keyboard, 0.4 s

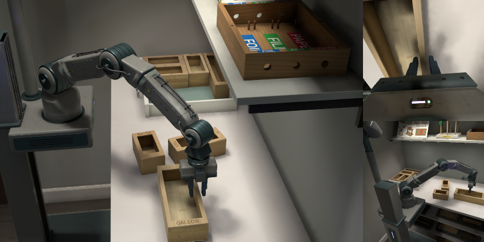R 52 1015 1173, 0 100 0, 99 0 15, 28. Base. Camera 1081, 0 54 84, 100 0 0

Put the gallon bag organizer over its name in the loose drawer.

> x28
